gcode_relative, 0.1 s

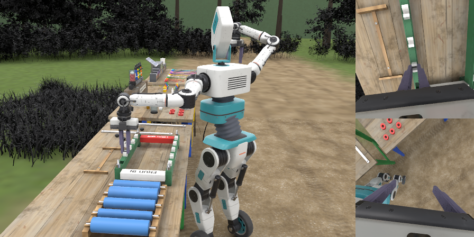R 310 -403 427, 0 0 -100, 0 -100 0, 128. L 9 730 100, 0 0 -100, -70 -71 0, 17. Base. Camera -1280 1467 721, 73 -61 -29, -64 -77 1

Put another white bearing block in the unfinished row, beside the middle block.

T2 G91 G1 X0.3 Y-0.4 Z-2.2 A0.0 B0.0 C0.0 S0.1
